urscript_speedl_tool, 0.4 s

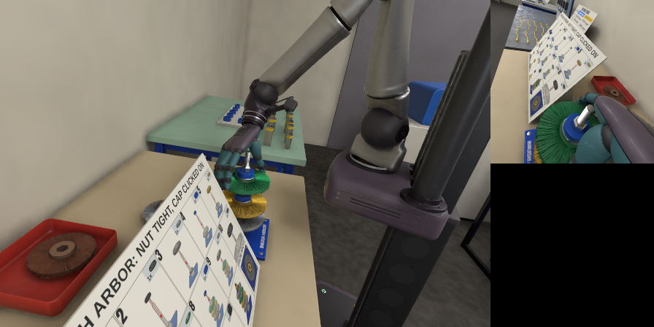R 40 311 586, 22 95 -22, -69 -1 -72, 96, tips 15 -12 121, 21 119 115, 4 119 118, -12 115 117, -28 111 98. Base. Camera 478, 5 41 91, 99 -11 0

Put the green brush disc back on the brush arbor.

speedl(in_tool([-0.009, -0.001, 0.027, 0.00, 0.00, 0.00]), a=5)
rq_move(0)
set_thumb([0.000, 0.000, 0.000])
set_index([0.000, 0.000, 0.000])
set_middle([0.000, -0.005, 0.001])
set_ring([0.000, 0.000, 0.000])
set_little([0.000, 0.000, 0.000])
set_base([0.000, 0.000, 0.000])
